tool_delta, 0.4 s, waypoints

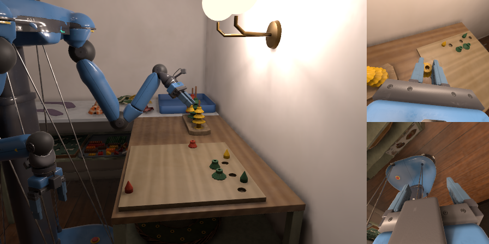R -439 513 721, 0 100 0, -31 0 -95, 94. L 36 266 1191, 68 64 -35, -46 -1 -89, 23. Base. Camera 1276, 0 29 96, 100 -1 0

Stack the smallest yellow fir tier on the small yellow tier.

R500500500 L511353459523500483477 B500500500
